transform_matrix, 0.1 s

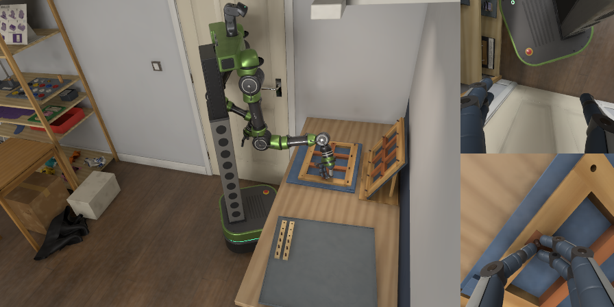R 426 -412 831, -6 8 -99, -27 96 10, 1, tips 0 -9 145, 12 13 147, -12 6 145. L 90 216 684, 7 -3 -100, -92 39 -7, 126, tips 0 75 145, 12 -74 147, -12 -74 147. Base. Camera -142 -1860 2205, 2 80 -60, 98 -13 -13
right matrix: -0.961 -0.269 -0.062 0.426 -0.274 0.958 0.082 -0.412 0.037 0.095 -0.995 0.831; gripper: 0.001; thumb: 0.000 -0.009 0.145; index: 0.012 0.013 0.147; middle: -0.012 0.006 0.145
left matrix: -0.389 -0.919 0.068 0.090 -0.921 0.388 -0.029 0.216 0.000 -0.074 -0.997 0.684; gripper: 0.126; thumb: 0.000 0.075 0.145; index: 0.012 -0.074 0.147; middle: -0.012 -0.074 0.147
base: 0.000 0.000 0.000

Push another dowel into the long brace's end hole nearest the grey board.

right matrix: -0.961 -0.269 -0.062 0.426 -0.274 0.958 0.082 -0.412 0.038 0.096 -0.995 0.831; gripper: 0.014; thumb: 0.000 -0.017 0.145; index: 0.012 0.015 0.146; middle: -0.012 0.013 0.146
left matrix: -0.389 -0.919 0.068 0.090 -0.921 0.388 -0.028 0.215 -0.001 -0.074 -0.997 0.684
